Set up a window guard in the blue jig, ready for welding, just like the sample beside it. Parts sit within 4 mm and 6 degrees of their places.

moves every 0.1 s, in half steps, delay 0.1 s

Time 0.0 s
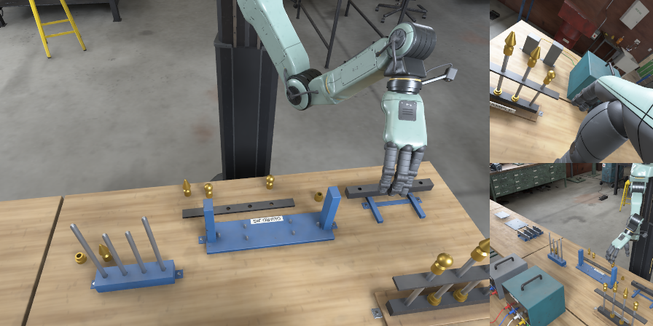C546 R585636379500600500487500401115t519487648i527625649m505626650r484626645e547638458

hold
R505506508t500502501i500499501m500499500r500499500
R514516519500498500500t500506502i500497501m500498500r500496500
R520524525501498498500t500503501m500497500r500497500
R518528524502496497500t500506501m500499500r500495500
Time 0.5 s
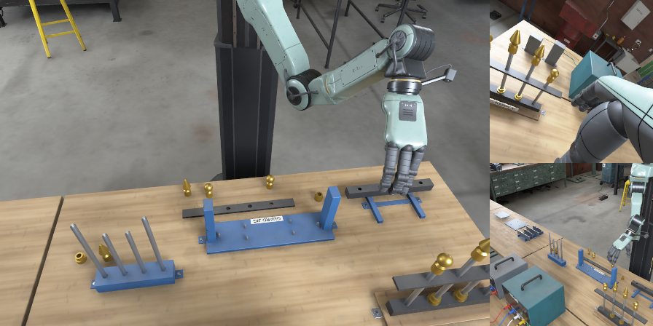C546 R587638382500600500487500401114t519490649i527623650m505624650r484624645e547639460

R516532522502496497500t500513502i500495501m500497500r500496500
R518538524500496496500t500502500i500498500m500497500r500497500
R522546528500494496500t500501499i500498499m500495500r500496500
R524550532502494497500i500503498m500495500r500496500
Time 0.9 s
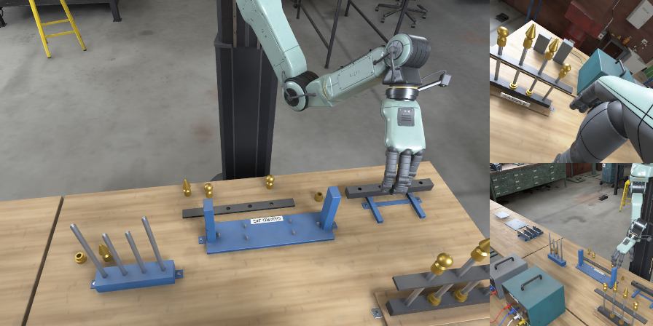C546 R592648388503600501491502400101t520497650i527615652m505620650r484619645e545645467

R525554535502496497500t500501499i500500498m500495500r500495500
R527556536502496497500t500503500i500498498m500495500r500496500
R527556536502496497500t500505500m500495500r500495500
R527554536500494496500t500505500i500501499m500495500r500495500
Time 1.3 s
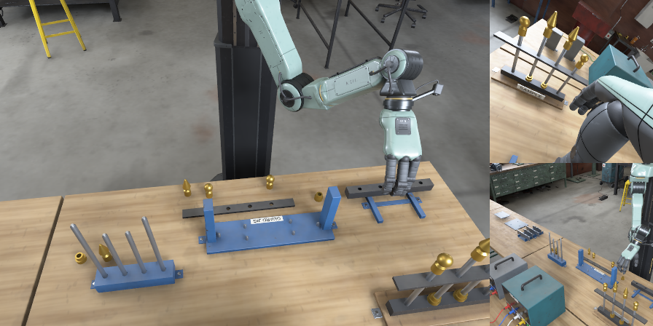C546 R598658395505600503494503400095t520499649i527612651m505615650r484614645e543650473

R528552537500494496500t500504500i500498500m500495500r500495500
R529550540500496496500t500504500i500496500m500495500r500495500
R530552543498496492500t500504500i500492500m500495500r500495500
R532554547495494490500t500504500i500497500m500495500r500495500
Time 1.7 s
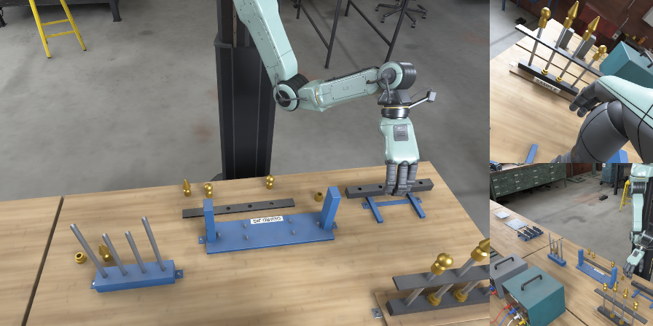C546 R605671405509600503499503400084t520505649i527608650m505608650r484607645e539657483

R532554549493494488500t500504500i500497500m500495500r500495500
R534550550493494486500t500504500i500496500m500495500r500495500
R532548549493494486500t500504500i500493500m500495500r500495500
R531546548493494486500t500504500i500497500m500495500r500496500
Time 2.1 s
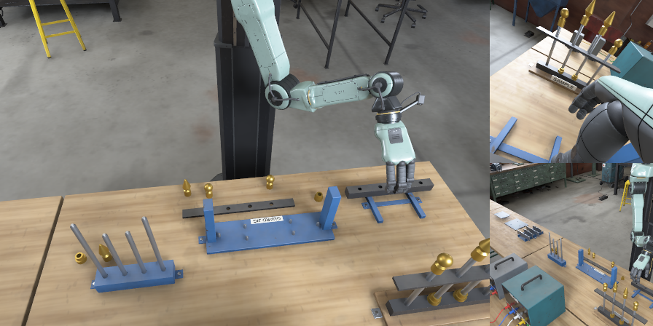C546 R613683416518598498503497400073t520510649i527603650m505602650r484601645e533663493

R528542544493496486500t500504500i500497500m500495500r500495500
R524540540491496487500t500504500i500496500m500495500r500495500
R522546536491494487500t500504500i500492500m500495500r500495500
R522556536494494487500t500504500i500496500m500495500r500496500
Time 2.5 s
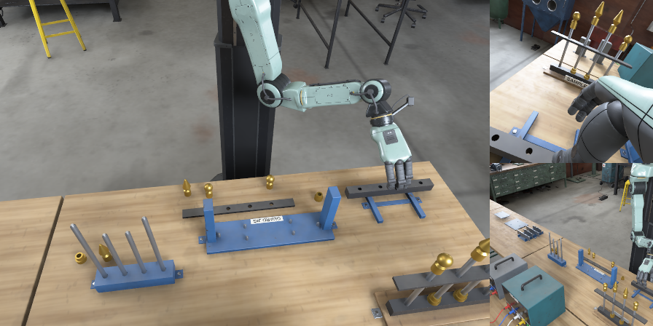C546 R618691424527596493506491401065t520514649i527599650m505596650r484595645e528666500

R516554527495496490500t500504500i500495500m500495500r500497500
R509544513495498492500t500504500i500496500
R502526504t500504500
R500510500
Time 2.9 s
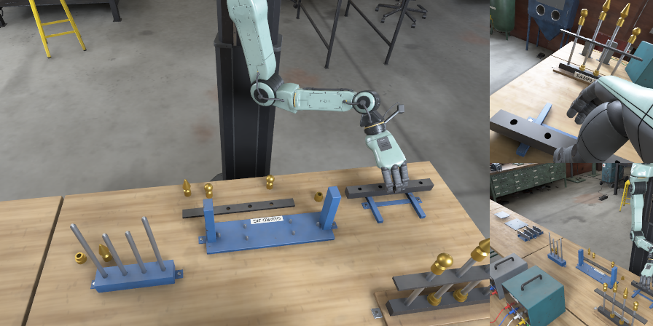C546 R622701428533594490508487401054t520518649i527592650m505591650r484592645e522668505

Rt500507499i500495499m500498499
Rt500501500i500499500m499500500
hold
R499508502t500498500m500501500
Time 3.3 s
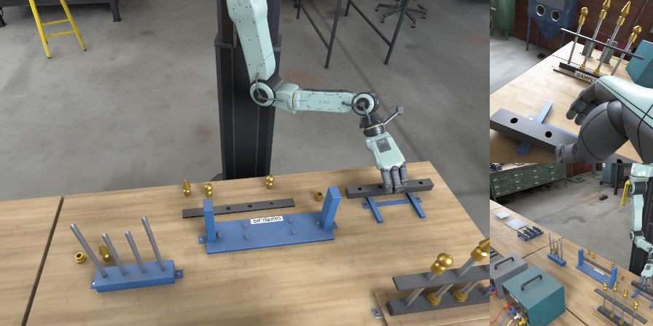C546 R622702428534594490508487401048t520523648i527589650m505590649r484592645e522668505

R499524502500498500500
R500532500
R500530500i500498499
R500524500t500504500i500495499m500497500r500496500
